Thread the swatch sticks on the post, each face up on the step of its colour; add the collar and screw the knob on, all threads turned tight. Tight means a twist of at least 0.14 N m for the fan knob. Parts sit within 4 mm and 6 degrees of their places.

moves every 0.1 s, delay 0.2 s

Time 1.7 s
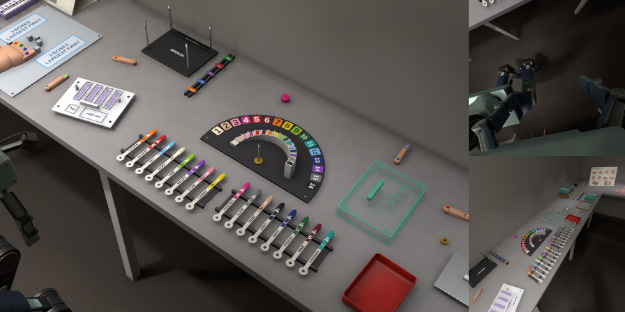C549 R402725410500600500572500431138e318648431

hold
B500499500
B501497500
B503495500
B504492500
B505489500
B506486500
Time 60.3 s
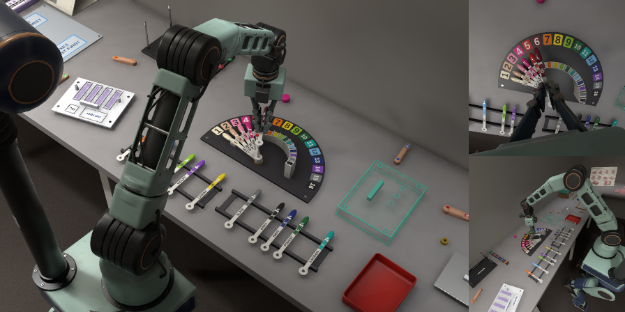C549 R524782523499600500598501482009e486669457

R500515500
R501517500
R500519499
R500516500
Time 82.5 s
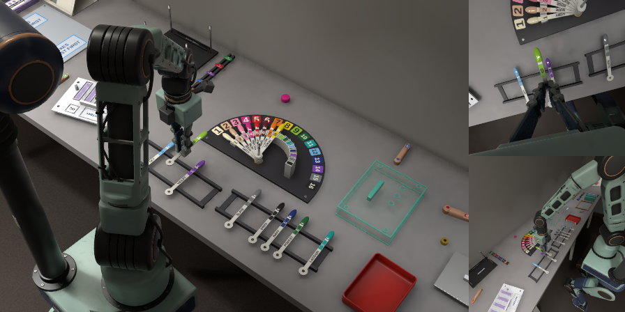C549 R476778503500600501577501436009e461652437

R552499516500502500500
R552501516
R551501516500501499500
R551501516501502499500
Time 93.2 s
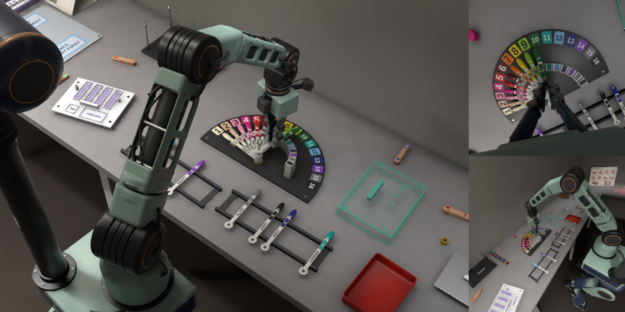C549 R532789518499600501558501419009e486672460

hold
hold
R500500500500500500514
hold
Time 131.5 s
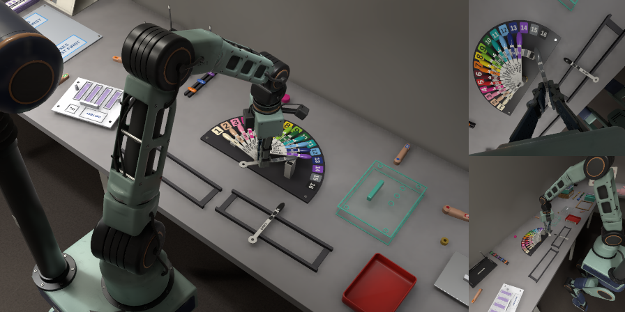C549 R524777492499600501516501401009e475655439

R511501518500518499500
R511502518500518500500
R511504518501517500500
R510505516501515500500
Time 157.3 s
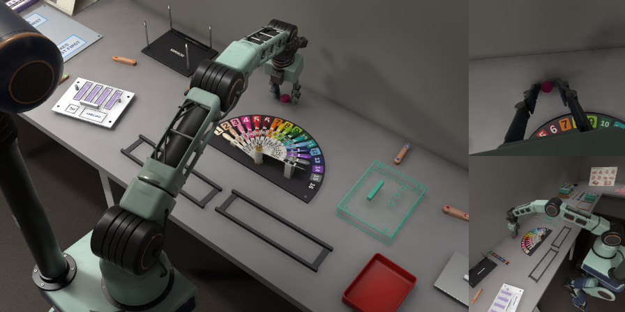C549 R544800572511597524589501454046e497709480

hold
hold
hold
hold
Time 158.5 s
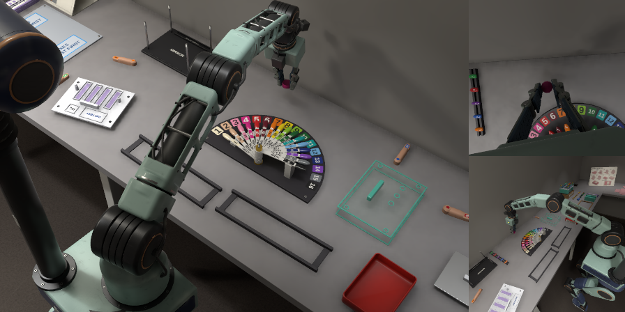C549 R544782570511596524590501456026e496701478

R484487452500483501500
R482495447500482501500
R481500446499481501500
R481501448499481501500
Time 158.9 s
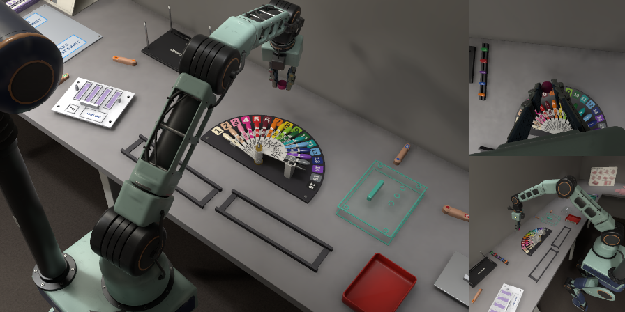C549 R538772553506596527597501476026e495680464

R481500447499481501500
R481500447499482501500
R482502450499483501500
R484503454499483500500
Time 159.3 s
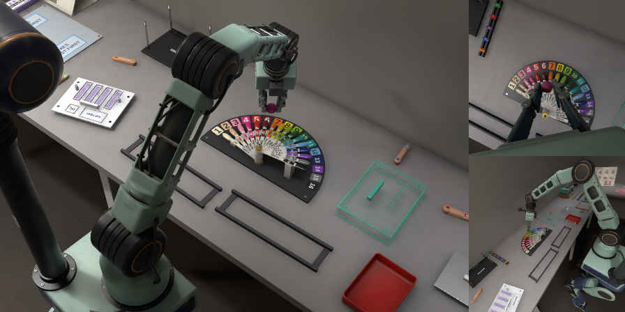C549 R529772530499596528600500504026e494665445

R487505463499486501500
R492506477499492501500
R496506490499496501500
hold
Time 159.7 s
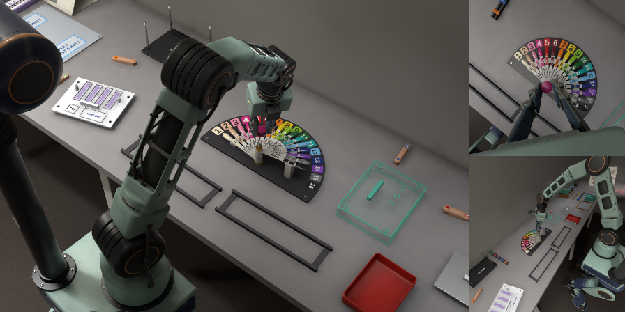C549 R523773512493596526597500526026e492658432

hold
hold
hold
R500503500
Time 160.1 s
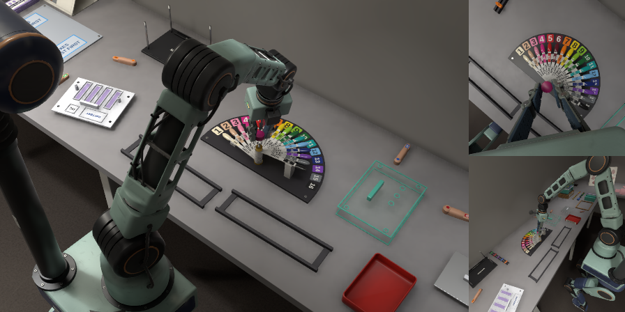C549 R522775511492596525596501528026e492657431

R500505500
R500508499499500500500
R500511499
R500511500
R501509500
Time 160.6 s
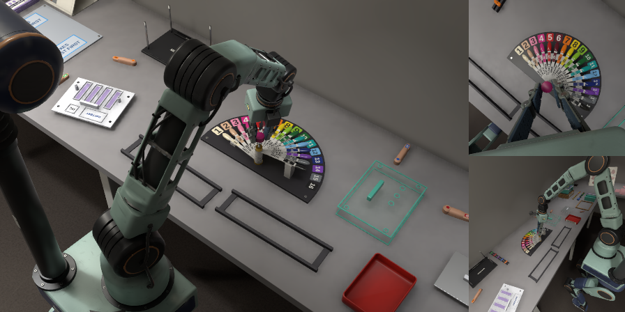C549 R522777511492597525596501528026e493659432

R500507500
R500505500
R500502500
R500501500500500500514
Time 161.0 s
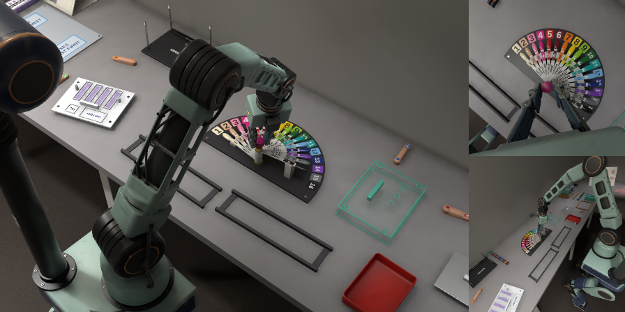C549 R522781511492597525596501528026e495660433

hold
R500501500
hold
hold
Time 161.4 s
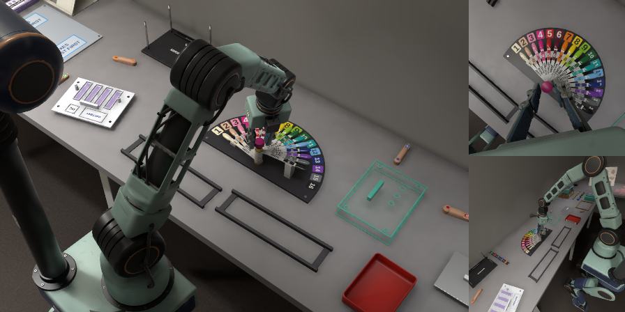C549 R522782511492597525596501528039e495660433

R500500500498500499500
R500499500496500498500
R500499501493500498500
R500500501489499497500
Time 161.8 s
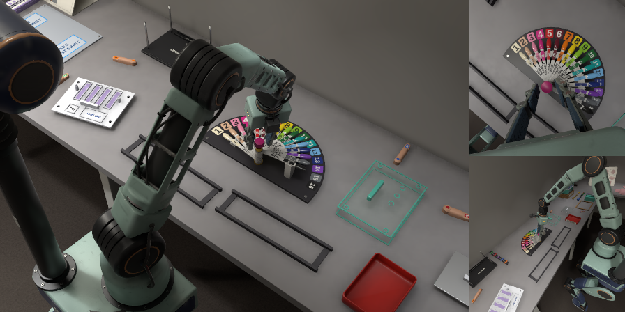C549 R522782511492597524596501528040e494660434

R499500501487499496500
R499500501488500496500
R500499500491501497500
R501500500495497498500
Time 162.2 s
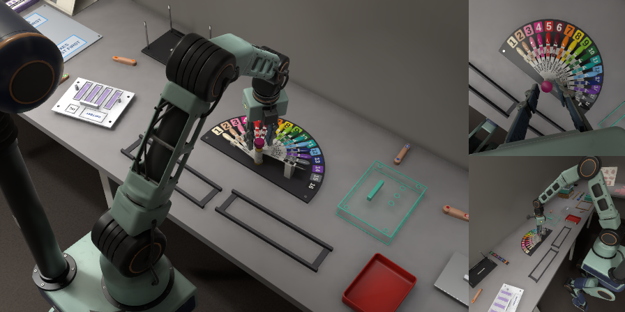C549 R522781511497600509596501529041e492662441

R500500500498477499500
R499500500500457500500
R500500500500449501500
R500501500500448501500
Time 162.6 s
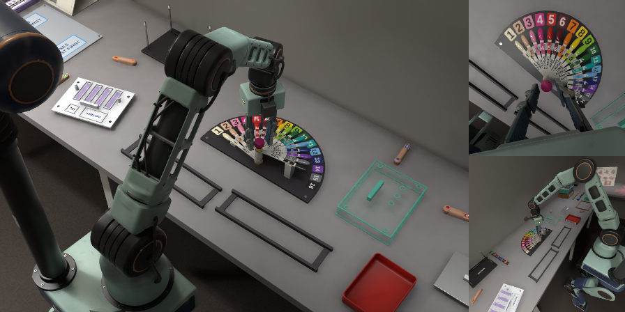C549 R522781511500600500586500550040e493664444

R500501500500448500500
R499500500501448500500e508502494
R499500500501448501500
R499500500500448501500
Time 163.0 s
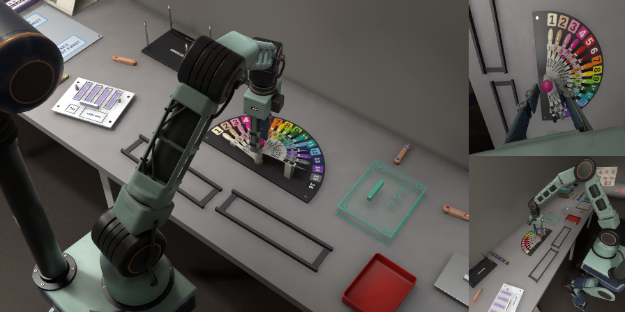C549 R522781511500600500534500594040e497665442

R500500500500447500500
R500501500501446500500
R500501500501447500500
R500500500500450501500
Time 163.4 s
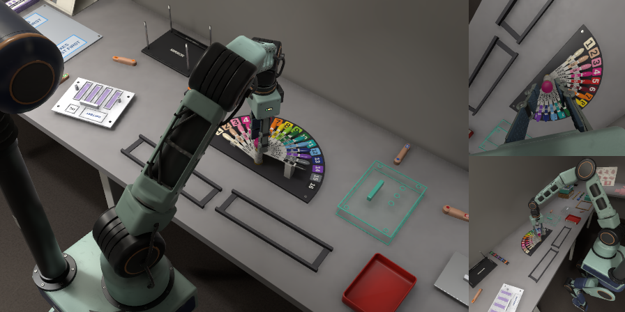C549 R522781511500600500457500590040e502666439

R499500500500458501500
R499501500500466500500e521511490
R497502500500470501500e538525484
R499501500500476501500e546536480
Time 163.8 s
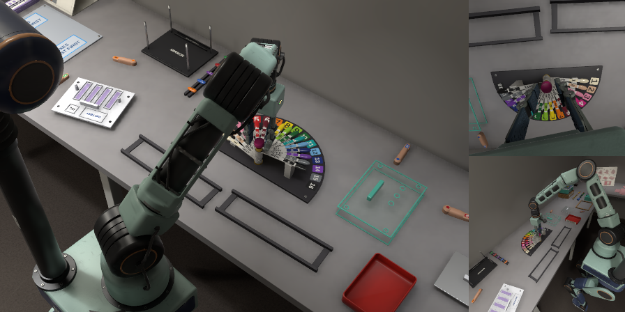C549 R522781511500600500405500532041e511671435

R502500501501488500500
Re509508496
hold
hold
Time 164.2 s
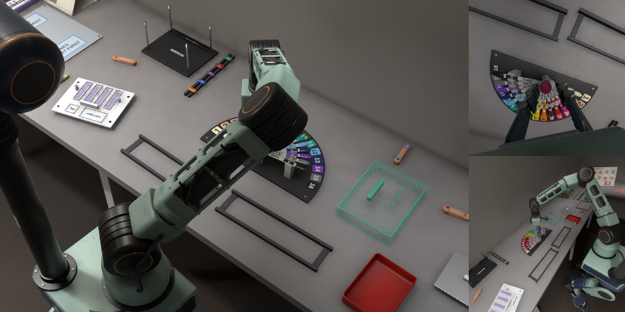C549 R523781511500600500400500505041e522680429

R501500500500501500500
R502499501500501499474
R502500501500501499500
hold
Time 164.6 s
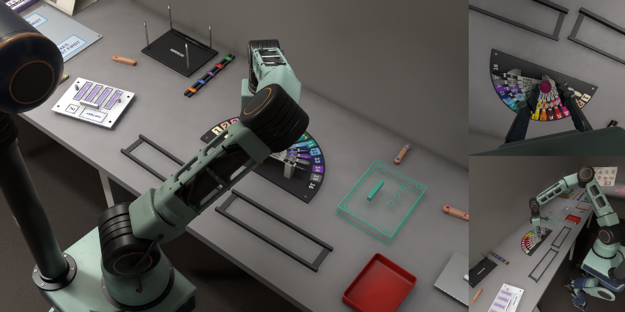C549 R523781511500600500400500505041e523680429

R500500500
hold
hold
hold
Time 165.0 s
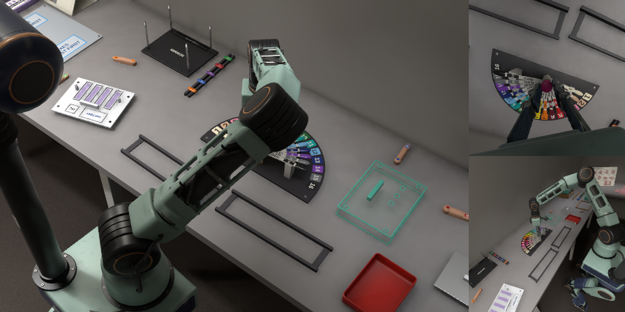C549 R523781511501600500400501506027e523680430

R499501500
R499501500500504500500
R500502500500522500500
R500501500500542500500
R500501500500551500500
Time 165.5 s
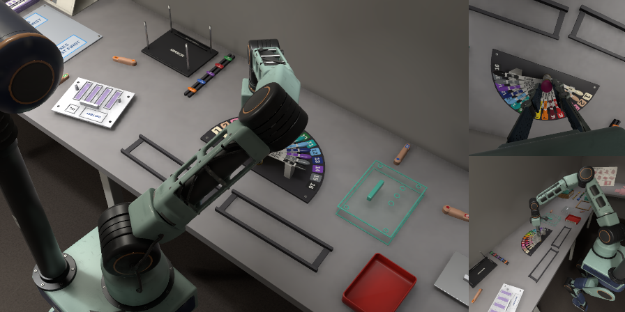C549 R523781511501600500400501508027e522680430

R500501500500552499500
R500501500500553499500
R500501500500552500500
R500501500500553500500e487492507
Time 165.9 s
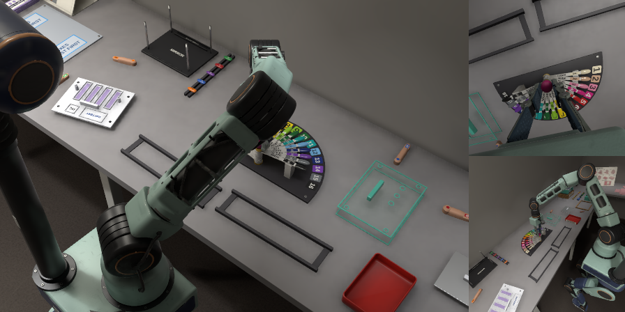C549 R523781511501600500429500571027e516675432

R500500500500553499500
R500500500500552499500
R500500501500552500500
R501500501500553500500
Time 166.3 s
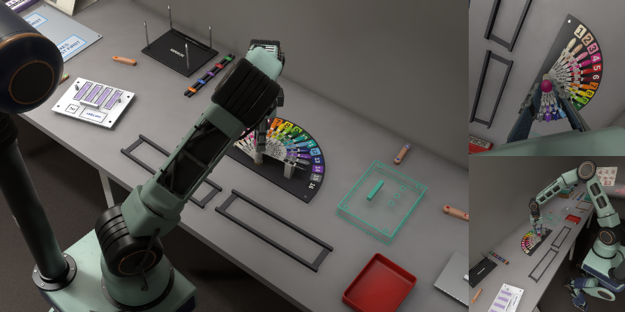C549 R523782511501600500511499599027e508669436

R501500501500552499500
R501500501500552499500
R501500501500553499500
R502499501501553499500
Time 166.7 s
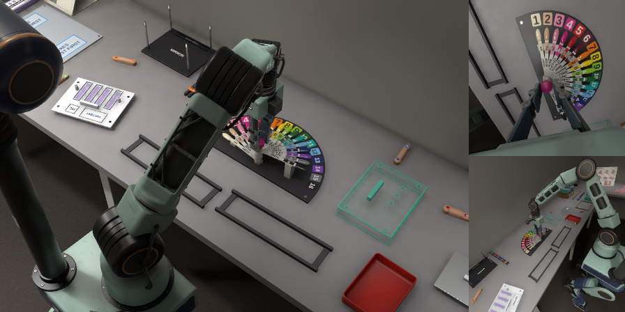C549 R523782511501600500572500570027e503667439

R502499501501552499500
R502499502500552499500
R503499502500552499500e490498506
R503499501501553499500
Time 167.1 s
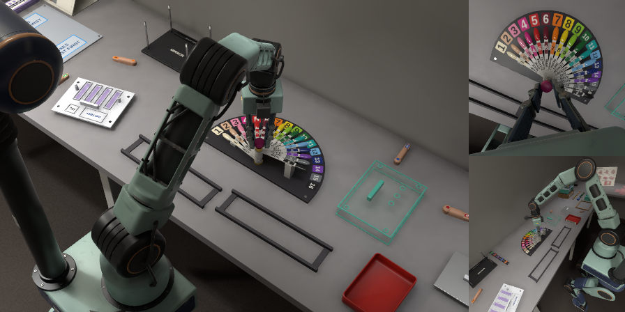C549 R522782511500600500600500497027e497665442

R503499501501553498500
R504498501501553498500
R504498501501553499500
R504498501500552499500
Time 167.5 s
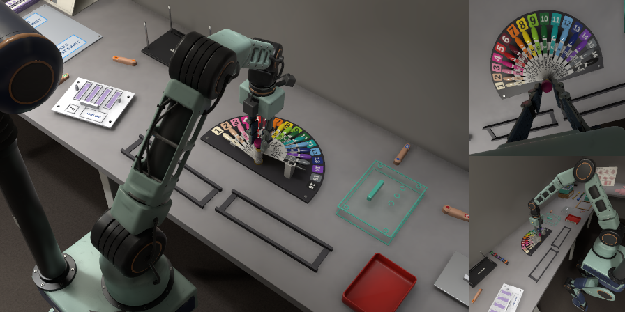C549 R522782511500600500568500427027e492664445

R504498501500552498500
R505498501501552498500
R505498500501553498500
R505497500500552498500
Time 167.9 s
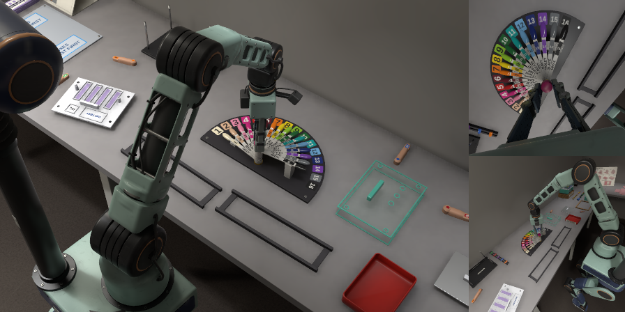C549 R522782511500600500496500400027e487663448

R505497500500552498500e491499505
R505497500501553498500
R505497500501552498500
R505497500501553498500
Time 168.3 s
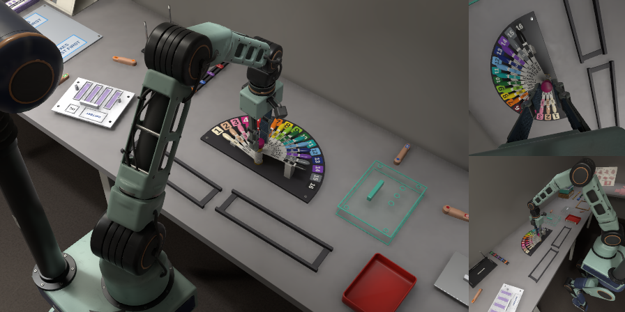C549 R522782511500600500425500434027e482663451

R505496500501549498500
R505496500500530498500
R505496500500511498500
hold
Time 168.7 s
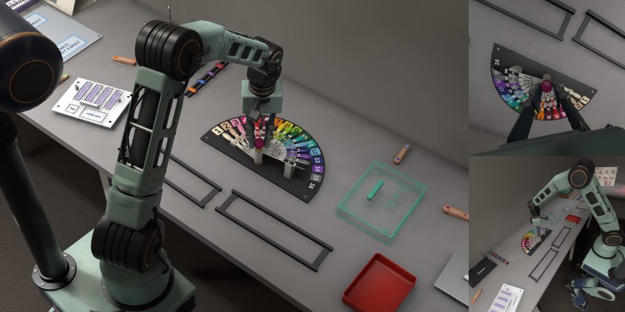C549 R522782511499600500400499510027e477664454

hold
R505496499500499498512
hold
hold
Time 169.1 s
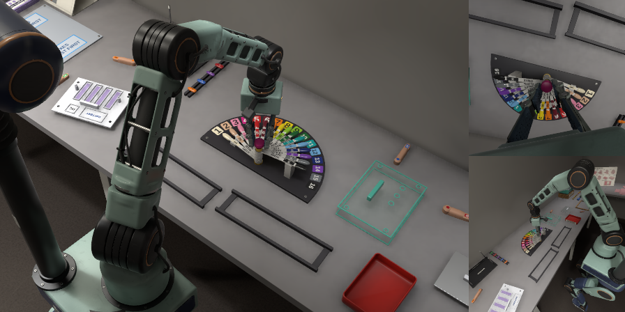C549 R522782511500600500401500514027e477664454

hold
R500501500500496500500
R500501500500478500500
R500501500499458500500
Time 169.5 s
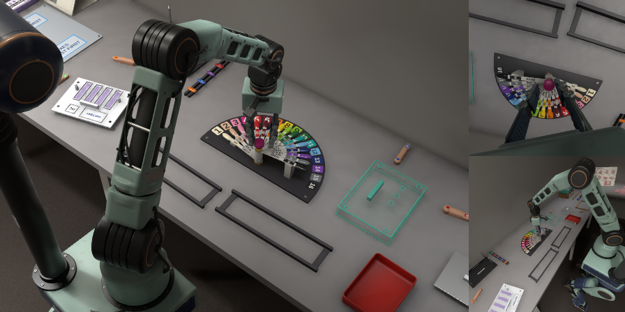C549 R523781511501600500401501514039e477663454

R499500500499449500500
R499500500499447500500
R500500499499448500500
R500500500499449501500
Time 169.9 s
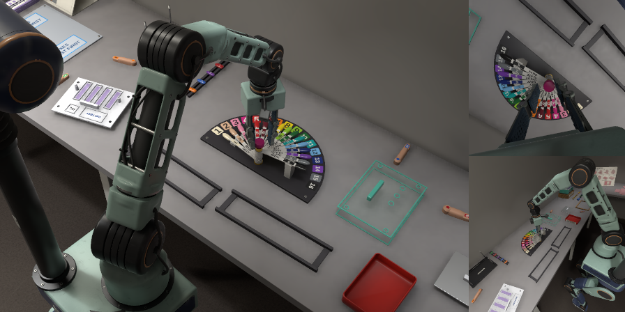C549 R523782511501600500407501462039e480663452

R500500500499448501500
R500501500500448500500
R499501500500447500500
R500500500499448500500
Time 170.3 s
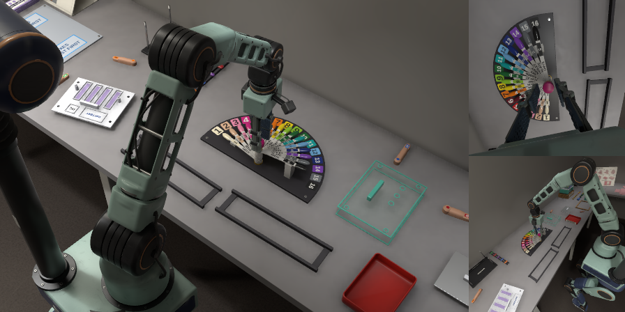C549 R523781511501600500462500408039e485663449

R500500500499448501500
R500500500499448501500
R499500500500448500500
R499500500500447500500e514503491
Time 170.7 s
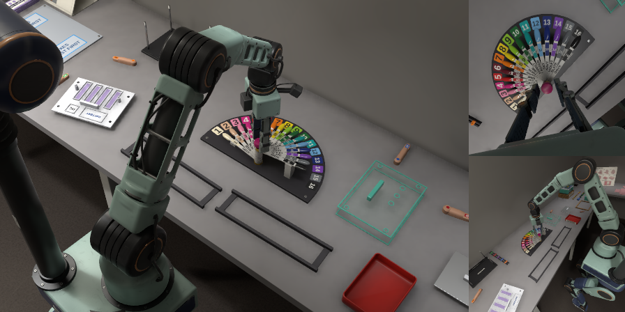C549 R523782511501600500548500412039e491663446

R500500500499449500500
R500501500499448501500
R499501500499448501500
R500500500500447500500
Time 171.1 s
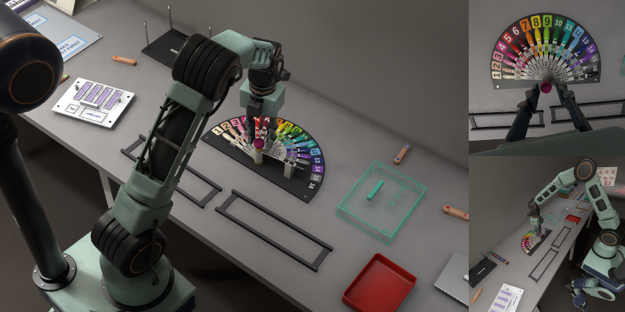C549 R523781511501600500593499464039e495664443

R500500500500448500500
R499501500500448501500
R499501500499447501500
R500500500500448500500
